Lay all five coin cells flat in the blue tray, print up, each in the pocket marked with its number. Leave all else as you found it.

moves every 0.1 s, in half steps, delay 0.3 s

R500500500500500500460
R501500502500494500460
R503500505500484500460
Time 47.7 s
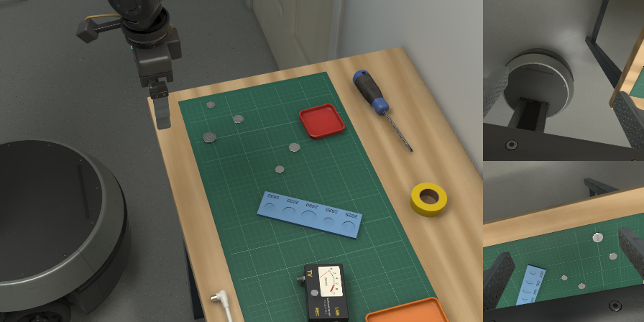C550 R460712462500600500474500597110e420612425 L474708563500600500526500403110e423614601

R508500509500466500460
R512498516500446500460
R517498522500430500465
R518498524500422500500
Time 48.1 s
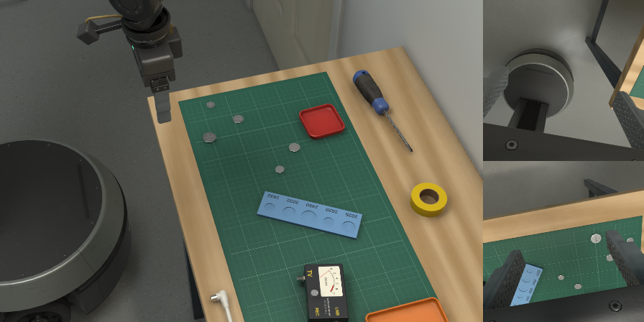C550 R461712462500600500464500593072e421612426 L474708563500600500526500403110e423615601

R518500524500420500500
R518500524500418500500
R520500523500416500500
R521500525502416499500
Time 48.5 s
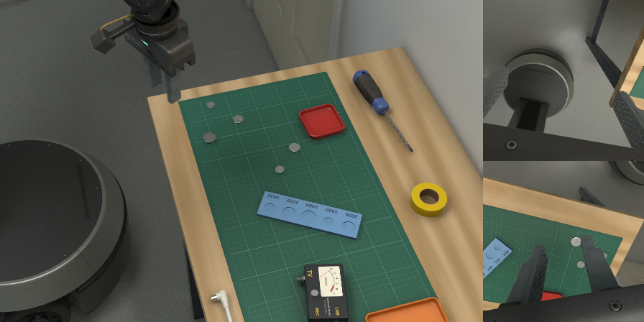C550 R465712467500600500419500558037e426610431 L474708563500600500526500403110e423615601

R521500525502418499500
R518500524500418500500
R518498524499418498500
R518498524499416498500e520508514
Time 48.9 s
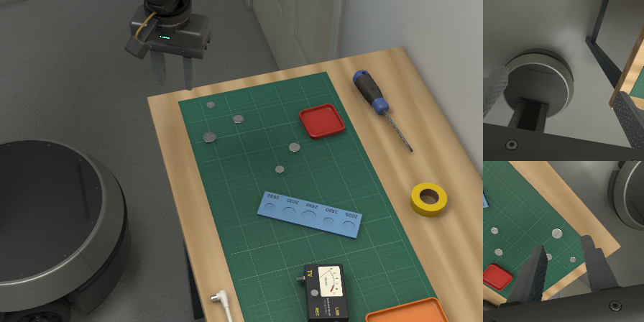C550 R468712472500600500401500512037e430608436 L474708563500600500526500403110e423615601

R519498526502416499500e519512510
R520500523500418500500e520510511
R520500523500418500500e521512513
R518500524500418500500e520510514
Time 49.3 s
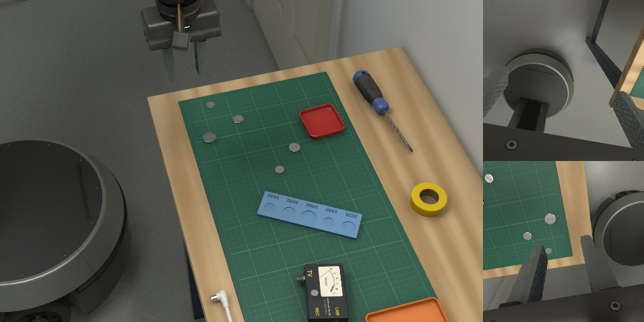C550 R472712476500600500410500457037e434608440 L474708564500600500526500403110e423615601

R517500522500424500500e518512511
R515500519500434500500e517512506
R511500515500450500500e514512504
R507500508500468500500e507502505
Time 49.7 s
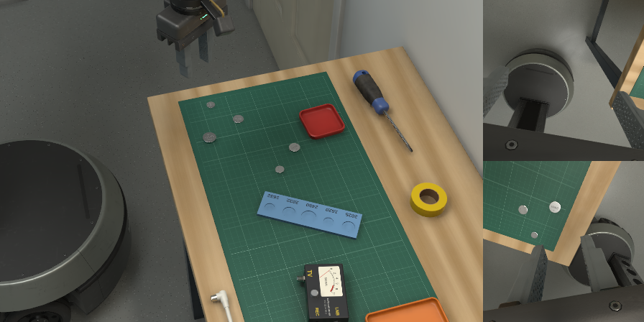C550 R476712481500600500446500416037e438610443 L474708563500600500526500403110e423615601

R503500505500482500500
hold
hold
hold
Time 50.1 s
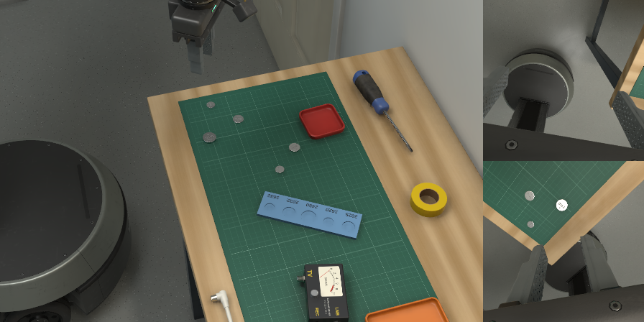C550 R478712483500600500470500405037e440611444 L474708563500600500526500403110e423614601

hold
R500504500 L500502500
R500512500e498514497 L498512501e500512500
R500526500e498528497 L498526501e500528500
R500540500e496540498 L500540500e500540500
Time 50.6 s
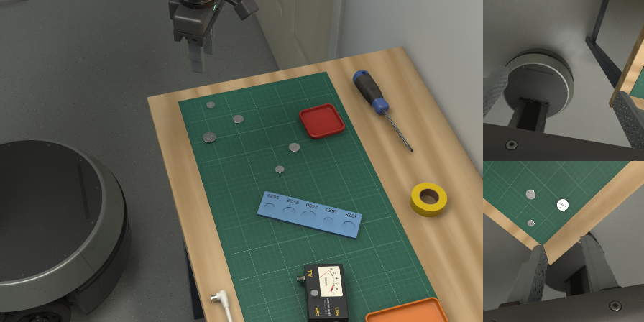C550 R478712483500600500470500405037e440611444 L474708563500600500526500403110e423615601

R500550500e500546500 L502550499e502548499
R500556500e503552501 L500558500e503552501
R500556500e502552499 L498556501e503552501
R500550500e499548498 L501548502e501548502
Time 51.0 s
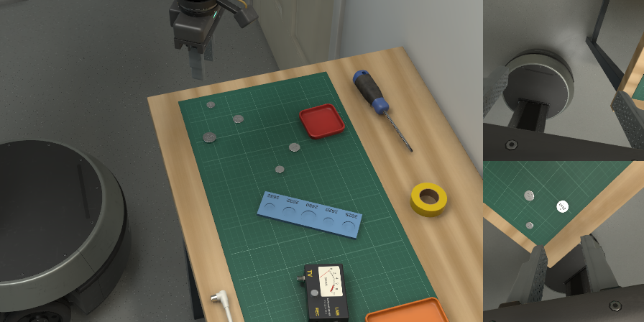C550 R478718483500600500470500405037e440618444 L474714563500600500526500403110e423622601

R498546501e499546498 L500544500e500546500
R498544501e499546498 L500546500e500546500
R500544500e499546498 L500546500e500546500
R500546500e499546498 L500546500e500546500
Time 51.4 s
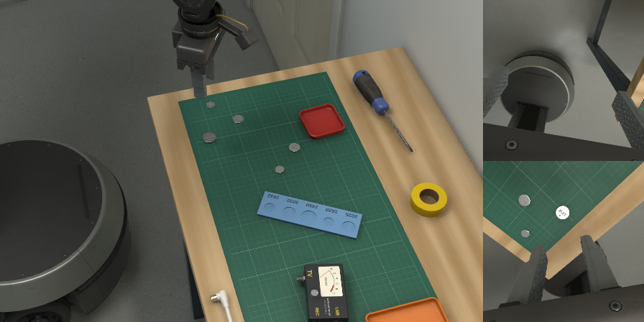C550 R478729483500600500470500405037e441628444 L474724564500600500526500403110e423632601

R500544500e497544499 L500544500e500544500
R500544500e500544500 L498544501e500544500
R500544500e500544500 L498544501e500544500
R498546501e500546500 L500544500e500546500
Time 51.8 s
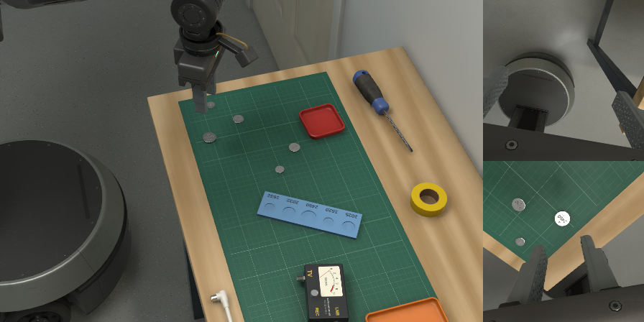C550 R478739483500600500470500405037e441638444 L474735563500600500526500403110e423641601

R500546500e497546499 L500544500e500546500
R500540500e495542499 L500540500e497544499
R500528500e493536500 L498530501e496536500
R498514501 L501516502
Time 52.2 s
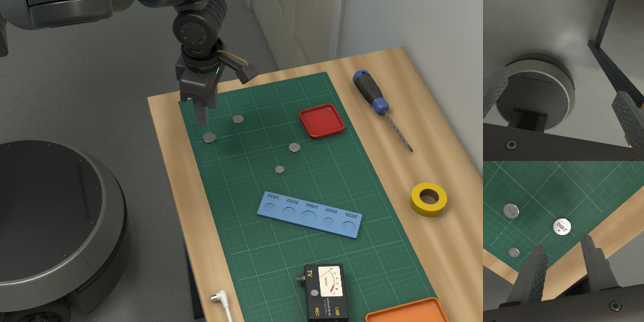C550 R478747483500600500470500405037e441647444 L474742563500600500526500403110e423650601

L500504500
hold
hold
L498502501
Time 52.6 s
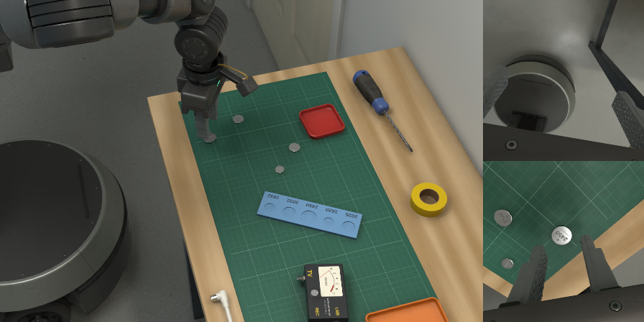C550 R478752483500600500470500405037e440651444 L474747563500600500526500403110e423654601

hold
R501502502500500500497
R501510502500500500496
R503520501
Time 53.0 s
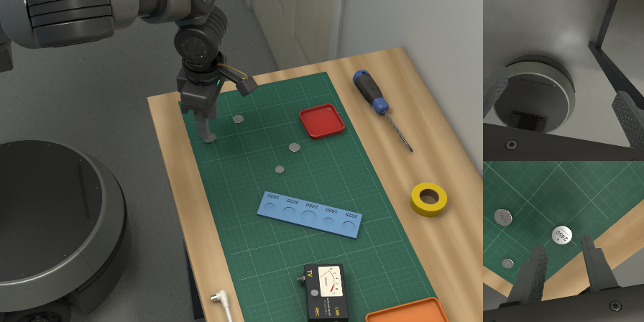C550 R478752483500600500470500405037e440651444 L474748563500600500526500403110e423654601

R503534501500500500497
R503540501
R501534502
R500520500
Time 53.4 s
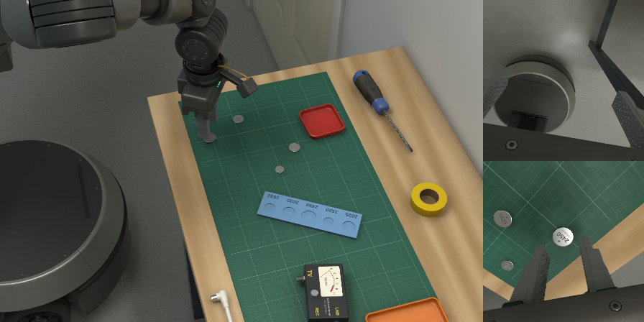C550 R478755483500600500470500405030e442653444 L474747563500600500526500403110e423654601

R500510500
hold
R500502500502500499503 L500500500
R500500500500500500497
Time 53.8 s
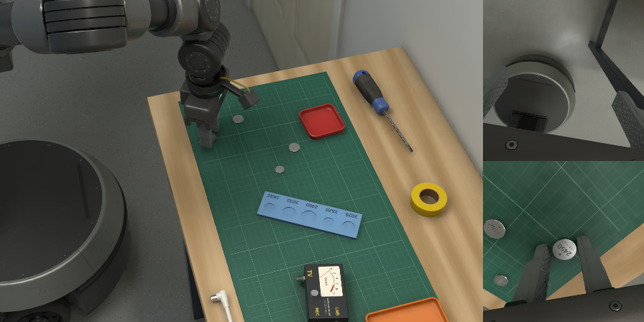C550 R479761483500600500470500405030e444656445 L474748563500600500526500403110e423654601

R500500500500500500497
R500500500500500500497
hold
hold
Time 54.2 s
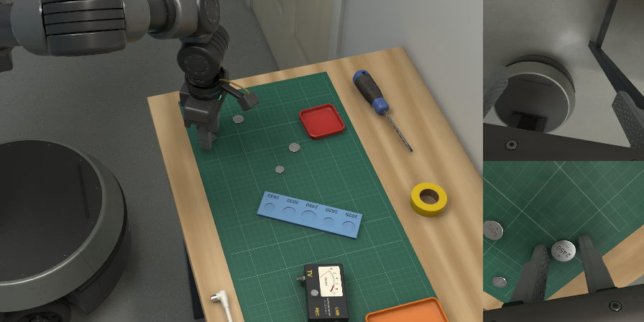C550 R479761483500600500470500405027e444656445 L474747563500600500526500403110e423655601

R498500501500500500497
hold
hold
hold
